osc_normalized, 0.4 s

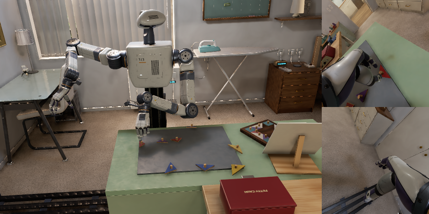R 320 -520 1021, 0 0 -100, 77 -64 0, 96, tips 15 -12 123, 21 106 124, 4 106 125, -13 107 122, -28 104 102. L 460 -40 907, 1 0 -100, -100 8 -1, 12, tips 15 -28 125, 15 -66 126, 6 -43 74, -10 -40 66, -21 -39 60. Base. Camera 1745 164 1684, -91 -6 -42, -4 100 -4

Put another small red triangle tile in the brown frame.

[0.000, 0.000, 0.000, 0.000, 0.000, 0.000, -1.00, 0.000, 0.000, 0.000, 0.000, 0.000, 0.000, 0.000, 0.000, 0.000, 0.000, 0.000, 0.000, 0.000, 0.000, 0.000, -0.001, 0.007, -0.056, 0.010, 0.011, 0.001, 0.75, 0.000, -0.010, -0.003, 0.000, 0.007, -0.003, 0.000, 0.000, 0.000, 0.000, 0.000, 0.000, 0.000, 0.000, 0.000, 0.000, 0.000, 0.000]
